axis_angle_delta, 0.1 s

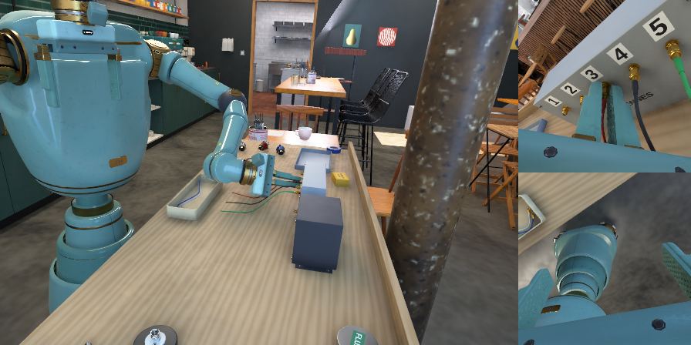R 386 -224 1161, 0 0 -100, 0 -100 0, 110. L 635 190 921, 77 61 -20, 18 -51 -84, 7. Base. Camera 947 -591 1255, -45 82 -35, 87 50 5

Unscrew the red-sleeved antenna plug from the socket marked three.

right position: -0.1 0.0 0.0
left position: -0.1 0.2 0.0; rotation: -0.94 -0.33 0.00 18.6; gripper: 0.5
base: 0.0 0.0 0.0
